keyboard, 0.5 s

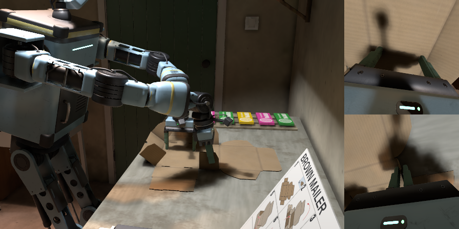R 137 508 1103, 21 98 -3, -16 0 -99, 10. L 32 541 1286, 1 100 1, -98 0 19, 99. Base. Camera 556, 0 30 95, 100 0 0

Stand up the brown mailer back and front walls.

R> r1 x8
